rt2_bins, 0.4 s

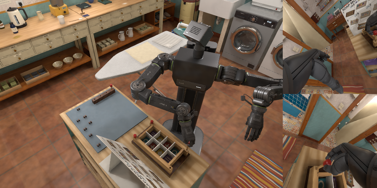R 505 86 985, 2 2 -100, 80 60 3, 14, tips 13 26 104, 20 52 105, 5 52 105, -8 36 47, -18 35 43. L 418 343 1117, 0 0 -100, -100 0 0, 81, tips 13 10 103, 18 -89 104, 3 -90 105, -11 -90 102, -24 -88 86. Base. Camera 1139 77 1936, -66 -29 -70, -38 93 -2

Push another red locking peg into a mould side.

0 128 128 116 128 128 128 255 128 128 128 128 128 128 128 128 128 128 128 128 128 128 128 128 128 128 128 128 128 0 128 128 128 128 128 128 128 128 128 128 128 128 128 128 128 128 128 128
